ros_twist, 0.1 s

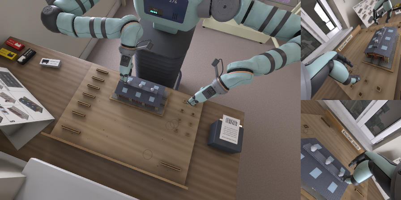R 428 -53 155, 0 1 -100, 100 -1 0, 18, tips 13 18 104, 13 61 105, 6 36 62. L 429 233 158, -12 -23 -97, -87 50 -1, 18, tips 13 -18 104, 13 -61 106, 5 -37 62. Base. Camera 747 132 758, -39 -9 -92, -33 94 4

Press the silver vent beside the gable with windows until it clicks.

right_twist: {linear: {x: 0.000, y: 0.000, z: 0.000}, angular: {x: 0.00, y: 0.00, z: 0.00}}
right_gripper: {position: 0.015}
right_thumb: {thumb_x: 0.200, thumb_y: 0.150, thumb_z: -0.070}
right_index: {index_x: 0.010, index_y: 0.160, index_z: -0.020}
right_middle: {middle_x: -0.010, middle_y: 0.090, middle_z: 0.230}
left_twist: {linear: {x: 0.000, y: 0.000, z: 0.000}, angular: {x: 0.00, y: 0.00, z: 0.00}}
left_gripper: {position: 0.019}
left_thumb: {thumb_x: 0.000, thumb_y: 0.000, thumb_z: 0.000}
left_index: {index_x: 0.000, index_y: 0.000, index_z: 0.000}
left_middle: {middle_x: 0.000, middle_y: 0.000, middle_z: 0.000}
cmd_vel: {linear: {x: 0.000, y: 0.000}, angular: {z: 0.00}}
